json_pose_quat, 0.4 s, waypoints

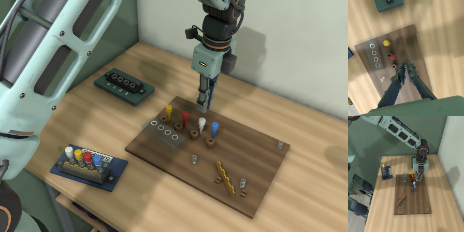R 594 -42 91, 0 5 -100, 100 -7 -1, 9. Base. Camera -22 -306 676, 63 36 -69, 52 -85 3
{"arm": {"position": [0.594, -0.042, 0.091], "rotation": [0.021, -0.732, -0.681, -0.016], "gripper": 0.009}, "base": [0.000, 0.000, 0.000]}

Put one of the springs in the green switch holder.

{"arm": {"position": [0.602, 0.103, 0.090], "rotation": [0.040, -0.731, -0.680, -0.041], "gripper": 0.000}}
